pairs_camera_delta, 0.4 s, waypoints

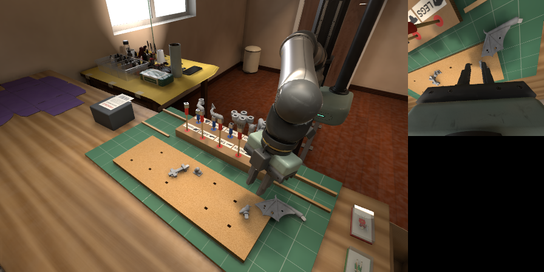R 124 116 507, -19 79 58, 54 58 -61, 25. Base. Camera 491, 0 -79 -61

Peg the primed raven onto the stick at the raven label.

position x=-12 y=+22 z=-1 rotation rx=-4.4 ry=-5.7 rz=-11.8 grip=+1 | base forward=+0 left=+0 turn_left=+0.0
